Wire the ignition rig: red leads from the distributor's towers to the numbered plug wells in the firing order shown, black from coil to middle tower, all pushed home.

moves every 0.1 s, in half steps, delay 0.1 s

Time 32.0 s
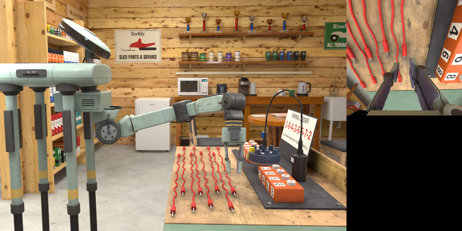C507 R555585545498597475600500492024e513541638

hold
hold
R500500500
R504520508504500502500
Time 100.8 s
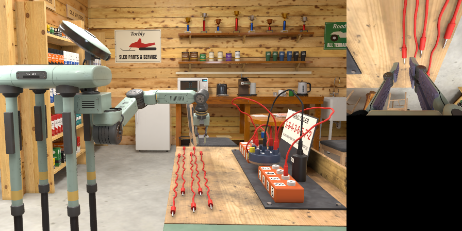C507 R539588696502597526400500507024e450532702

hold
hold
R500532488498498500500
R499562478498494498500
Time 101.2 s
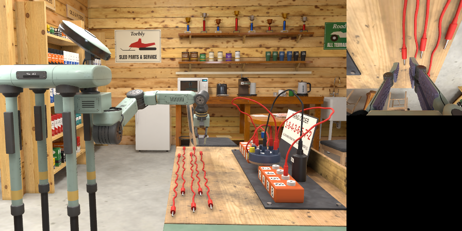C507 R539588696502596526400500506024e450532702

R499566482
R500546492500498500500
R500528498
R500518500
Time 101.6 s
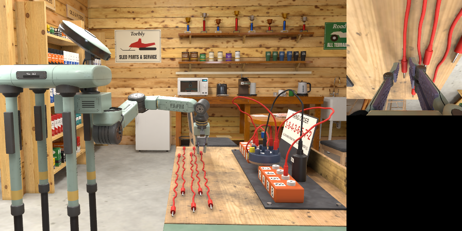C507 R539600693501597526400500504024e451537704

hold
hold
R500500500
hold
R500500500500500500476
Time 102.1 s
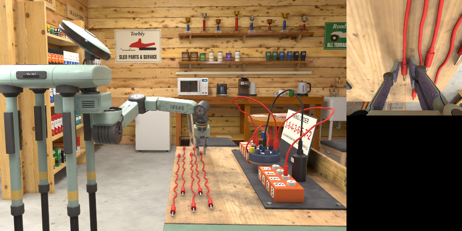C507 R539602693501597526400500504024e452538704

R500500500
hold
hold
hold
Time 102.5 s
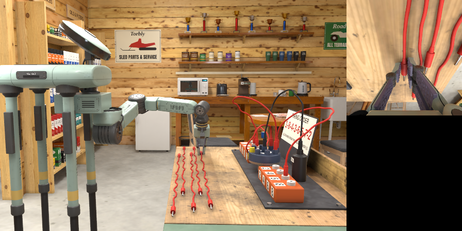C507 R539602693501597526400500504016e452538704

hold
R500496500
R502474500
R504448498496500500500
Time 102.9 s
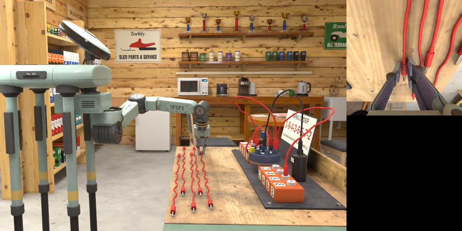C507 R539601693501597526400500504015e452538704

R506432496480504501500
R508434492460506501500
R510442490444506504500
R514448488436506506500
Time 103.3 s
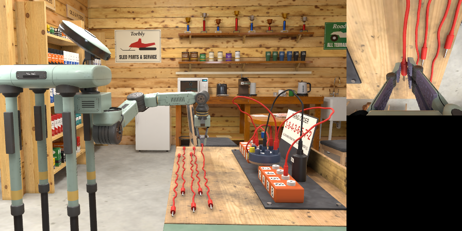C507 R540588692501600507400501507015e451536703

R518452483434504506500
R521454481432500506500e544532493
R527456477432492504500e542520489
R535458475434484502500
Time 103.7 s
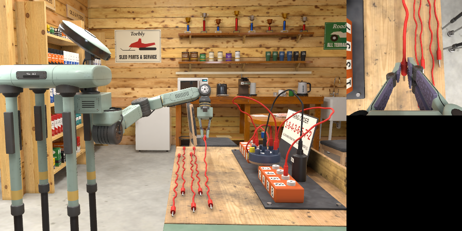C507 R544578688497592461400500508015e457543703

R545462471440472500500
R553468466446462498500
R559476464456452495500
R567482462466442493500
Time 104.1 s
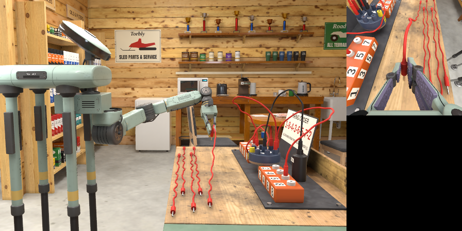C507 R553570682510569428401500486015e463550702

R581486456474438491500e459542521
R594488445476436489500
R604496439473440483500
R608506437471440477500
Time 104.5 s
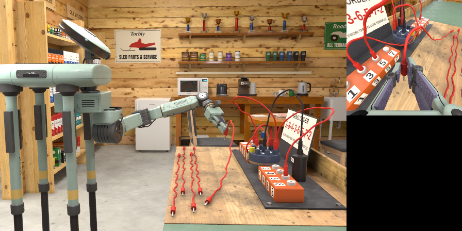C507 R568568674540555427412500452015e457558706

R602510441473444473500
R590510445477450473500
R584510446483462478500
R579508448490476484500
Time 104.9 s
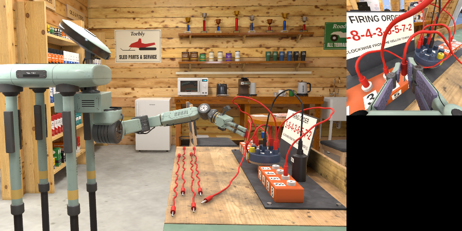C507 R589569662573534441437500422015e456567706

R565504456496488492500
R549504467
R523502481
hold
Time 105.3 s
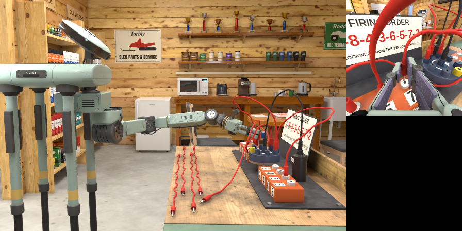C507 R603571653581526448446500416015e464566703

hold
R500500500
R502502500
R502510498
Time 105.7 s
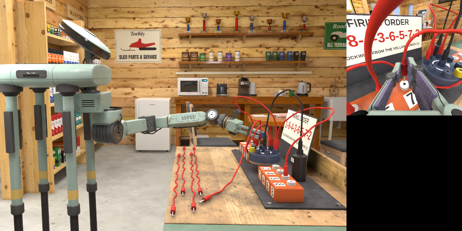C507 R604571653582526448446500416015e465566702

R500520498
R500528498
R500530500
R500534500
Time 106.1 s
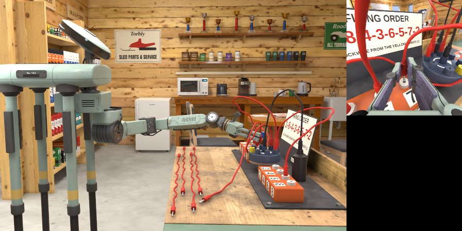C507 R604575652581526448446500416015e466568702

R500542500
R502540500
R502542500
R502548500
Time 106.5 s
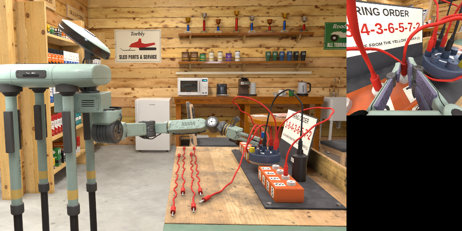C507 R603580652582524448446500416015e465573702

R504550500
R502540500
hold
R504532498
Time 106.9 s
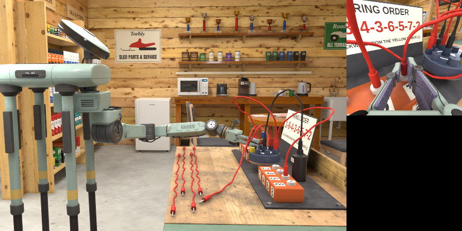C507 R603582652583522448447501415015e465577701

R504520498
R504506500
R504496500
R502494500
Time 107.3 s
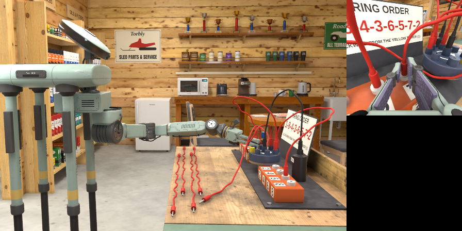C507 R603582652582523448446500416015e465576701

hold
R502494500
hold
R500500500
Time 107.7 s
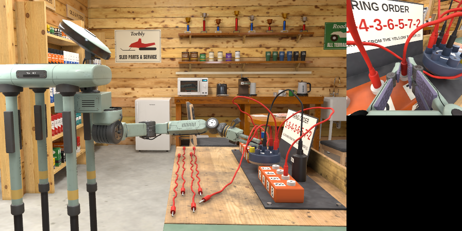C507 R603582652581526448446500416015e465573702

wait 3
R500500500500500500510
R500500500500500500509
hold
hold
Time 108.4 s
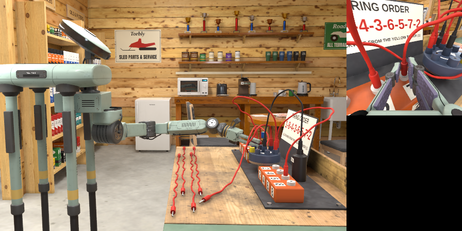C507 R603582652581526448446500416018e465573702

R498500500
R482490511
R463478525
R437456542498498496500
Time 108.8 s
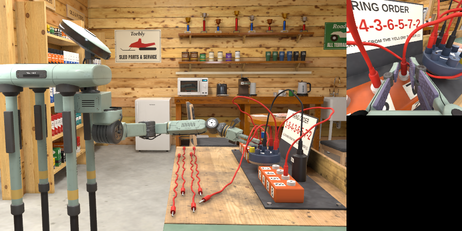C507 R602582653581526448446500416024e464573702

R419440552494496490500
R413420549487492480500
R415406536483488472500
R426418502483486468500
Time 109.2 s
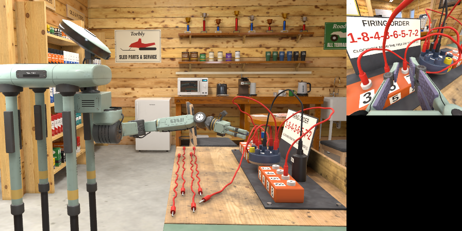C507 R590572661584521450449500414024e447573708

R443442464487486472500
R458466439489486476500
R464476435489484480500e480346501
R468484439491482482500e508338484
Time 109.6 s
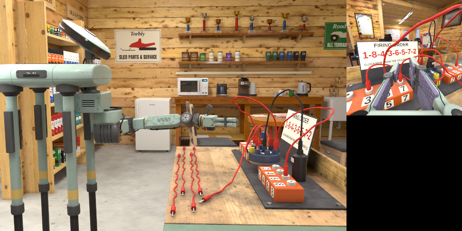C507 R575557658591496459459500409024e433564711

R472488441494478484500
R470488429496470484500e549396471
R468490421496462486500e571456478
R467494413498456492500e599490477
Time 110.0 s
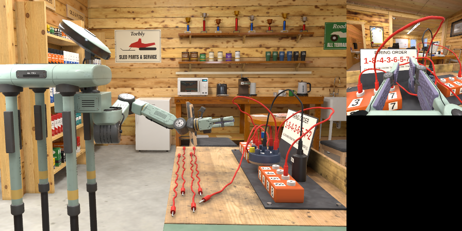C507 R568554645595484474474500404024e437536706

R469496409500454500500e627520472
R467498403500454512500e651512452
R467500405499458522500
R469502405497466532500
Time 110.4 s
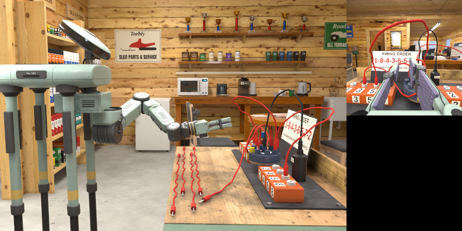C507 R561553626599484505505499400024e461536700

R471502403493472542500
R471504405488484552500
R471504405484494559500e572486422
R471506405484502564500e558488428
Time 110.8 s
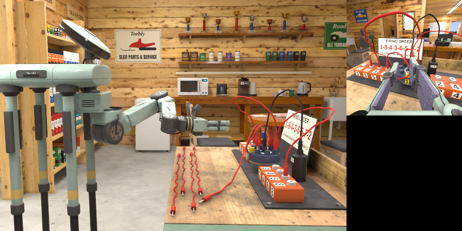C507 R555554607596512524524501403024e486533682

R471508407486510566500e550500439
R471512411486514568500e546510445
R471514413486516568500e532490445
R469514411488514570500e530480435
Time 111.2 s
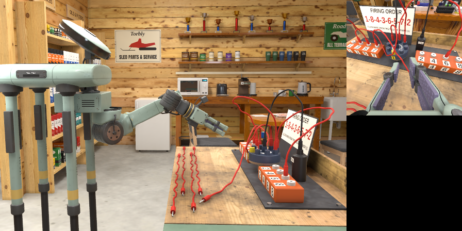C507 R549556589581556516519501402024e497532668

R467512409488510570500e538492423
R465516401488502570500e547506403
R465522397490494568500e537492395
R463526397488478562500e529490393
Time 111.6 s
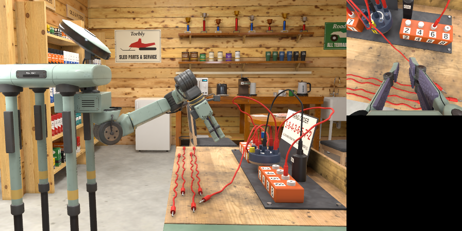C507 R542558569545589505512500401024e505530652

R463528395486464558500e527504393
R467534401485452548500e525526409
R469540407483446539500e522536429
R471550411483438531500e519544449
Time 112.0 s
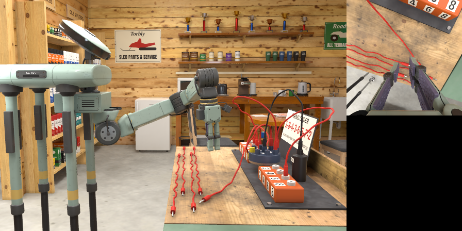C507 R535564548504600502534500406024e511531630

R476560419481436525500e515546474
R480572433481438521500e514550496
R484578446482442517500e512552512
R491574466486458510500e511548518
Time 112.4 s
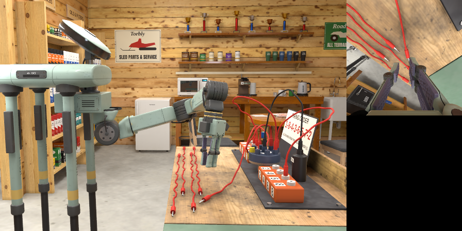C507 R530574533488599490567500426024e514540623

R496556486492480502500e507536518
R498534498496492500500e502520516
R500514500
hold
